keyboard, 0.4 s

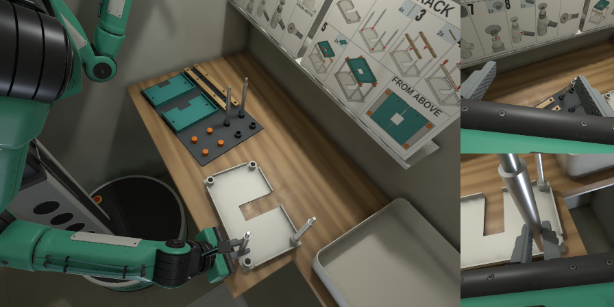R 73 692 172, 75 58 31, 38 0 -93, 15. L -62 377 869, 88 48 3, 0 6 -100, 110. Base. Camera 1610, 5 83 55, 100 -6 0

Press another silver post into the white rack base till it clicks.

R> d19 f9 s14 x14
